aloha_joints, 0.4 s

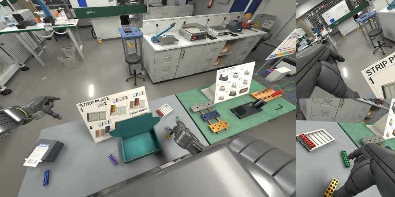R joints -32 30 -12 132 -20 -74 94, 322 -275 98, 25 15 -96, 58 -82 2, 61, tips 13 -11 103, 13 89 104, 5 37 63, -8 33 56, -17 32 50. L joints 114 82 -122 131 40 -44 78, 498 275 355, 29 -22 -93, -96 -7 -29, 59, tips 13 10 103, 13 -86 105, 5 -36 62, -9 -34 56, -18 -33 50. Torso joints 909. Base. Head -19 50. Camera 124 -25 725, 61 -21 -77, -33 -95 0
[1.996, 1.438, -2.131, 2.278, 0.703, -0.769, 1.359, 0.73, 0.013, 0.010, 0.103, 0.013, -0.086, 0.105, 0.005, -0.036, 0.062, -0.009, -0.034, 0.056, -0.018, -0.033, 0.050, -0.566, 0.532, -0.213, 2.311, -0.349, -1.290, 1.632, 0.75, 0.013, -0.011, 0.103, 0.013, 0.089, 0.104, 0.005, 0.037, 0.063, -0.008, 0.033, 0.056, -0.017, 0.032, 0.050, 0.909, 0.000, 0.000, 0.000, -0.332, 0.874]

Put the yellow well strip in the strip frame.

[1.996, 1.438, -2.132, 2.279, 0.701, -0.769, 1.361, 0.73, 0.013, 0.010, 0.104, 0.013, -0.089, 0.104, 0.005, -0.037, 0.061, -0.009, -0.034, 0.055, -0.018, -0.033, 0.050, -0.616, 0.392, -0.170, 2.249, -0.419, -1.231, 1.617, 0.75, 0.013, -0.010, 0.103, 0.013, 0.089, 0.104, 0.005, 0.036, 0.063, -0.008, 0.033, 0.055, -0.017, 0.032, 0.050, 0.909, 0.000, 0.000, 0.000, -0.331, 0.874]
